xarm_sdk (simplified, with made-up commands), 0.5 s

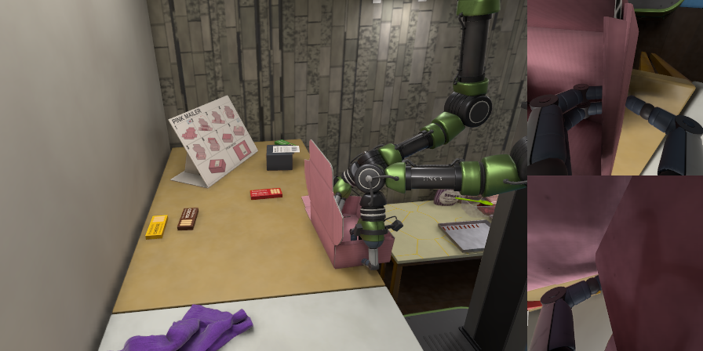R 514 -189 14, 66 34 -67, -26 94 22, 0, tips 0 -8 128, 12 6 129, -12 6 129. L 464 33 16, 4 -26 -96, 0 97 -26, 20, tips 0 21 130, 12 -17 130, -12 -16 131. Base. Camera 809 766 643, -11 -90 -43, -99 14 -4
right.set_servo_cartesian([513.8, -188.9, 14.4, 162.0, 45.2, -177.6])
right.set_gripper_position(0)
right.move_thumb(0.0, -8.0, 127.9)
right.move_index(11.5, 5.8, 129.1)
right.move_middle(-11.5, 6.3, 128.9)
left.set_servo_cartesian([464.0, 33.1, 15.8, -164.9, 2.2, -179.6])
left.set_gripper_position(137)
left.move_thumb(0.0, 20.9, 129.6)
left.move_index(11.5, -17.0, 130.1)
left.move_middle(-11.5, -16.0, 130.5)
base.move(0.0, 0.0, 0.0)

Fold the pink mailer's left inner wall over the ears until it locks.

right.set_servo_cartesian([511.7, -188.7, 8.8, 161.7, 44.9, -177.7])
right.move_thumb(0.0, 2.9, 122.7)
right.move_index(11.5, -8.7, 116.3)
right.move_middle(-11.5, -5.9, 121.0)
left.set_servo_cartesian([464.4, 38.8, 14.8, -161.3, 2.2, -179.4])
left.set_gripper_position(0)
left.move_thumb(0.0, 1.1, 118.2)
left.move_index(11.5, -3.2, 123.9)
left.move_middle(-11.5, -0.6, 123.6)
base.move(-0.1, 0.0, 0.0)
